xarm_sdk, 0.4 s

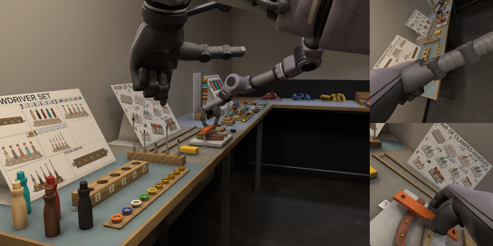R 435 -602 926, 1 0 -100, 98 -18 1, 18, tips 15 30 124, 22 63 126, 5 63 125, -12 43 55, -28 41 51. L 391 330 1123, -9 15 -99, -49 85 17, 76, tips 122 -1 32, 30 -143 97, 5 -40 64, -11 -38 59, -27 -36 55. Base. Camera 267 822 1196, 19 -96 -18, -98 -20 0
right.set_servo_cartesian([435.0, -602.5, 925.6, 179.4, -0.4, 79.4])
right.set_gripper_position(160)
right.move_thumb(15.3, 30.1, 124.2)
right.move_index(21.9, 63.0, 125.6)
right.move_middle(5.0, 63.4, 125.1)
right.move_ring(-11.8, 43.1, 55.4)
right.move_little(-27.8, 40.6, 50.7)
left.set_servo_cartesian([390.5, 329.6, 1122.6, 170.1, -0.2, -150.1])
left.set_gripper_position(672)
left.move_thumb(122.0, -0.6, 31.8)
left.move_index(30.3, -142.9, 97.1)
left.move_middle(5.0, -40.2, 63.7)
left.move_ring(-11.2, -37.8, 59.0)
left.move_little(-26.7, -35.6, 54.7)
base.move(0.0, 0.0, 0.0)

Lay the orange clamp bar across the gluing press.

right.set_servo_cartesian([437.1, -604.5, 924.7, 179.5, -0.3, 79.3])
right.set_gripper_position(31)
right.move_thumb(19.0, 56.8, 114.0)
right.move_index(20.9, 46.8, 119.4)
right.move_middle(5.0, 51.2, 120.0)
right.move_ring(-11.7, 43.2, 55.3)
right.move_little(-27.5, 40.2, 51.0)
left.set_servo_cartesian([390.2, 329.3, 1122.4, 170.1, -0.2, -150.1])
left.move_thumb(122.3, -1.1, 32.2)
left.move_index(30.8, -143.0, 97.0)
left.move_middle(5.0, -39.9, 64.5)
left.move_ring(-10.9, -37.1, 58.6)
left.move_little(-26.9, -34.8, 55.3)
